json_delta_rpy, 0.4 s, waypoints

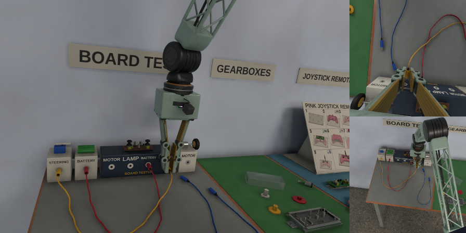R 336 -730 62, 1 1 -100, 100 -1 1, 11. Base. Camera 603 -48 416, -35 -90 -25, -94 34 11

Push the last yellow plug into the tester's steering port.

{"arm": {"position": {"x": -3.0, "y": -9.2, "z": -3.8}, "rotation": {"roll": -0.6, "pitch": 0.7, "yaw": 0.3}, "grip": 0.00}}
